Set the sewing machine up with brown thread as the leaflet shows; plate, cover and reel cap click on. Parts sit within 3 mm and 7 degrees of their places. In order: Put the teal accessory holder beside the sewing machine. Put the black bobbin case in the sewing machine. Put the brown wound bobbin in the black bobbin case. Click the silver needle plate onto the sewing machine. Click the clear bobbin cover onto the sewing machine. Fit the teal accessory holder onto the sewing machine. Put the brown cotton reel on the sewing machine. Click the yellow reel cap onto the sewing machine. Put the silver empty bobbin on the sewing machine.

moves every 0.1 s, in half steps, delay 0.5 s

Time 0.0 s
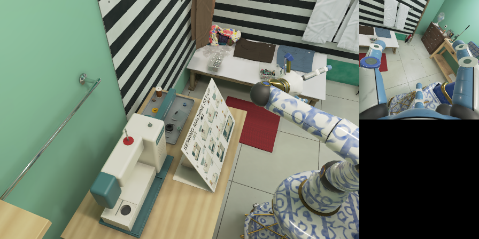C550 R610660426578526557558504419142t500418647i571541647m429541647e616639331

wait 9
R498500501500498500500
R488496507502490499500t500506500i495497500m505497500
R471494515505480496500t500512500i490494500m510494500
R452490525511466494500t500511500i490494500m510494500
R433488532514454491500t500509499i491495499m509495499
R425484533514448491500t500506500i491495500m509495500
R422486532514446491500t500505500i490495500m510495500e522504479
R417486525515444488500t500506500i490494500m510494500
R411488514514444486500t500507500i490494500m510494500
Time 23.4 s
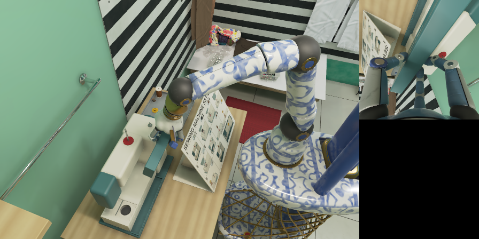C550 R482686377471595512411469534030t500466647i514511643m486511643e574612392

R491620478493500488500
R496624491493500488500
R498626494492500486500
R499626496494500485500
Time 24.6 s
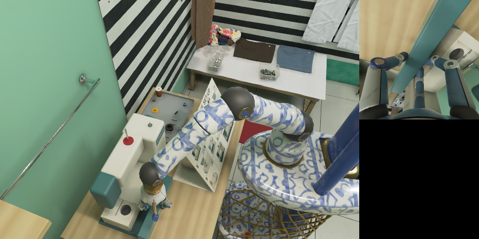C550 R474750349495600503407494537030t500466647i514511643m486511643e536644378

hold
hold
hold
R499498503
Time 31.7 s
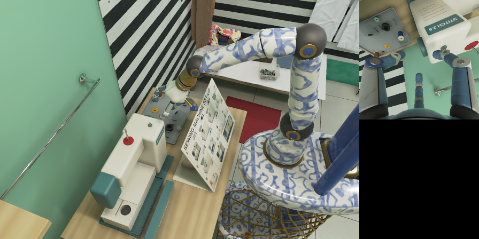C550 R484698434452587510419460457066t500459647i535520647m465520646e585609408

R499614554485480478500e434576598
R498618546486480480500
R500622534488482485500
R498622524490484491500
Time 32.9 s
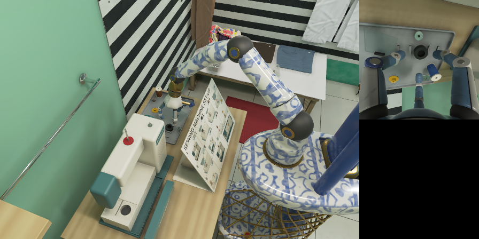C550 R486762465484597482434476429066t500459647i535520647m465520646e553648451

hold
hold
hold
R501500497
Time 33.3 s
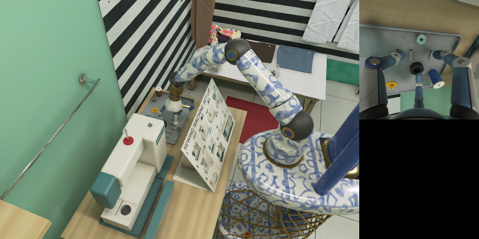C550 R486765465483597482434476429066t500459647i535520647m465520646e552650452

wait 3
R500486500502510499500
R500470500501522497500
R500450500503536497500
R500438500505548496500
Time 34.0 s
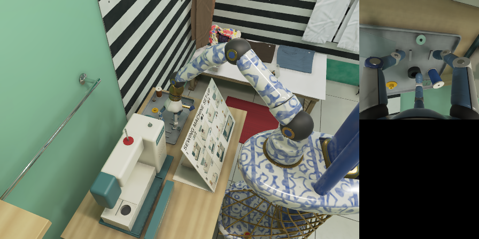C550 R487765465483597482434476429066t500459647i535520647m465520646e552650452

R497430499506554498500
R497434499506556498500
R492442501504556499500
R485454501504556500500
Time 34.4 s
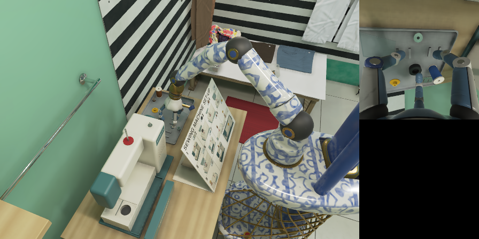C550 R487759465482597486424477439066t500459647i535520647m465520646e553644448

R477472502506556504500
R471488502505556507500
R467496504503556507500
R465500503501554508500
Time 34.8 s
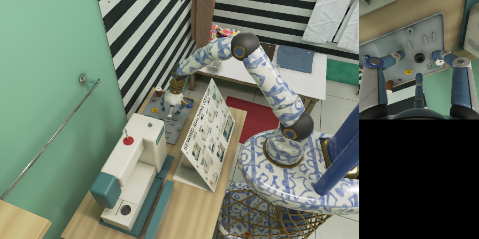C550 R486745465479598497406479473066t500459647i535520647m465520646e554634437

R467506502500556506500
R471518502497556503500
R479534502496556501500
R488548502498556501500
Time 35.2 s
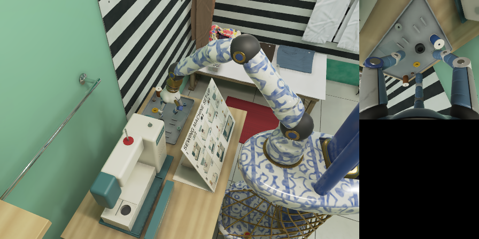C550 R480742466476597508404475512066t500459647i535520647m465520646e550632428

R494560500500556500500
R496566500499554498500
R498566501499552498500
R500558500499546498500
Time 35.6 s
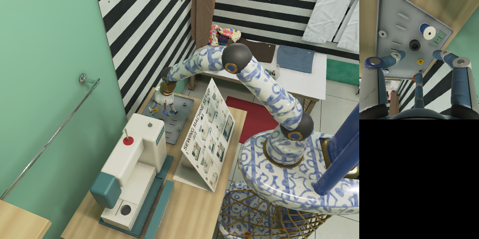C550 R474745466477596515418473550066t500459647i535520647m465520646e542637421

R499544498499534498500
R499528498500520500500
R502512499500510500500
hold
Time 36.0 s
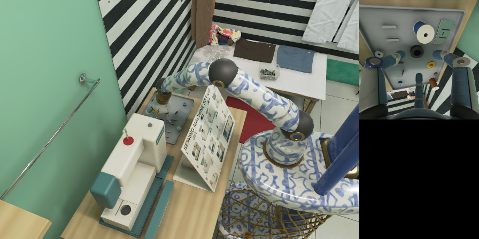C550 R473759467485597520443475579066t500459647i535520647m465520646e533648415

R500500500
hold
hold
hold
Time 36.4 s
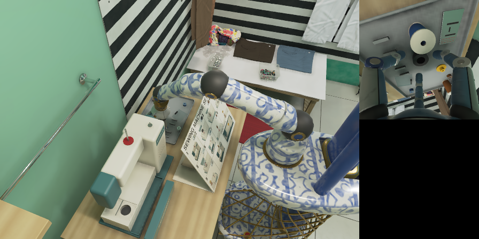C550 R473766467490597522458476588066t500459647i535520647m465520646e529654413

Rt500517501i497498500m503498500
Rt500516501
Rt500526493m502499500
Rt500532482
Rt500530481
Rt500523483
Rt500518486
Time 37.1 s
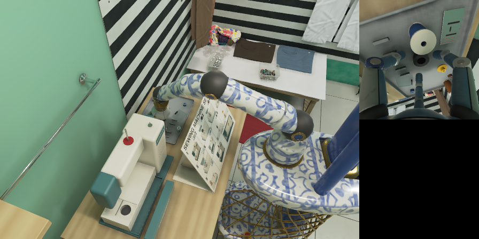C550 R473766467490597522458476588058t500468647i534520647m466520646e529654413

Rt500516487
Rt500515481
Rt500510484
hold
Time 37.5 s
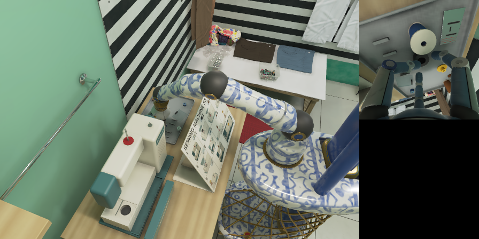C550 R473766467490597522458476588037t500504630i533519647m467519646e529654413

Rt500501493
Rt500499499
R502500499t500499499
R504502499501500502500t500499499
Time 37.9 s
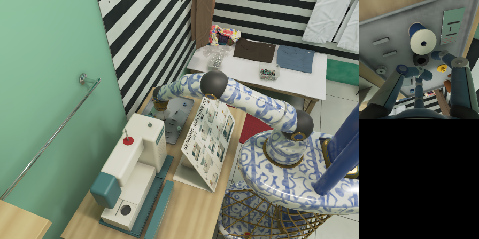C550 R473766467490597522458476588051t500525610i533519647m467519646e529654413

R505504496t500500498
R505506496t500500498
R504508499t500500497
R502510499t500500498
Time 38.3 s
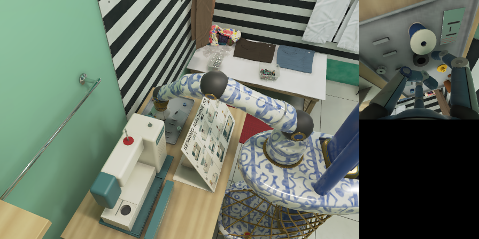C550 R473766467490597522458476588053t500527602i533519647m467519646e529654413

R500510500t500501499
R500508500t500501501
R500508500t500501502
R500510500
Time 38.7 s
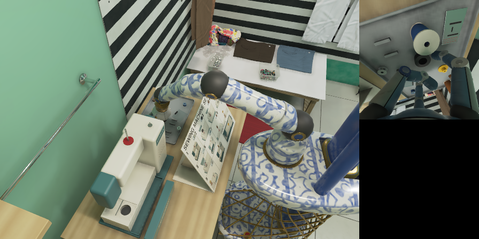C550 R474767466489597522458476588052t500527600i533519647m467519646e529654413

R500510500t500501502
R500510500t500500502
R501510502t500500502
R501510502
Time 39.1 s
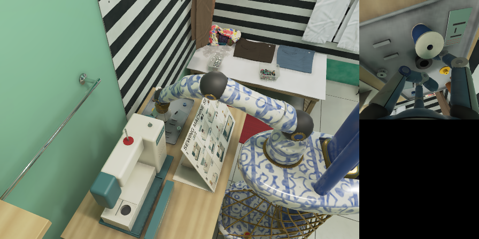C550 R474769466489597522458476588053t500528599i533519647m467519646e528655413

R500510500
R502498499i500501500
Rt500500499i501501501
hold
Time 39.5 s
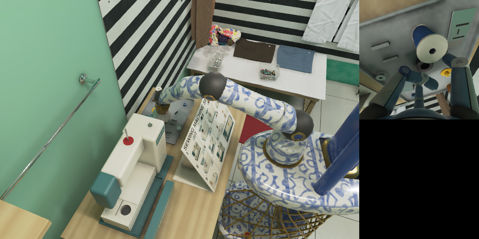C550 R474771466489597522458476588053t500528602i533519647m467519646e528657414

R500500500t500501500
Rt500500501i500499500
hold
R500498500i499499499
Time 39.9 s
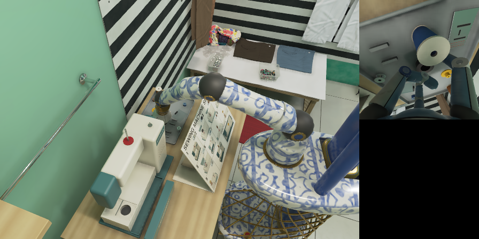C550 R474771466489597522458475588053t500528603i532519646m467519646e528657414

R502492499t500500499i499498499
R502490499i499499500
R500494500
Ri500501500
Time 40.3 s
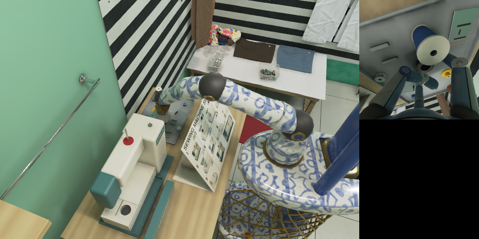C550 R474771466489597522458476588054t500528603i533519647m467519646e528657414

Rt500500501
Ri501501500
Ri497498501m503498501
Ri497498501
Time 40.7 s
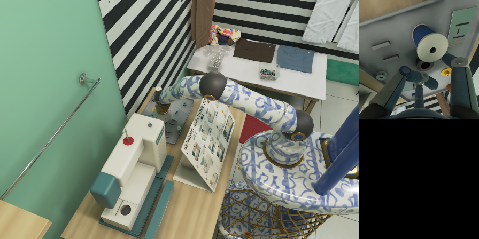C550 R474770466489597522458476588053t500528602i532518646m467519646e528656413

Rt500500499m503498501
Ri496497500m504497500
Ri496497500m505497500
Rt500500501i495497500m505497500
